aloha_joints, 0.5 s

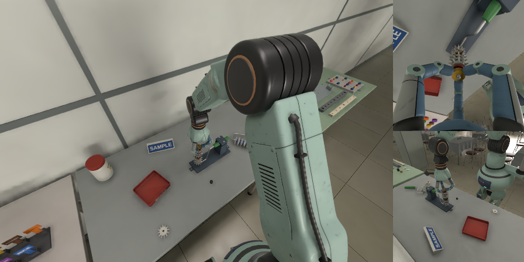R joints -2 27 105 0 42 164, 475 15 154, -1 0 -100, -95 -31 1, 20, tips 0 -18 131, 16 8 131, -15 9 131. Torso joints 291. Base. Camera 47 182 754, 65 -24 -73, -35 -94 0
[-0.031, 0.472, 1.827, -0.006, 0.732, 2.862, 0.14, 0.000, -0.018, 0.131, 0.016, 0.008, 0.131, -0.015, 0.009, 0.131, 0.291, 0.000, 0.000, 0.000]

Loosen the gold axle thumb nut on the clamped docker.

[-0.029, 0.468, 1.829, -0.001, 0.730, 2.160, 0.03, 0.000, -0.014, 0.129, 0.007, 0.004, 0.126, -0.007, 0.004, 0.127, 0.291, 0.000, 0.000, 0.000]
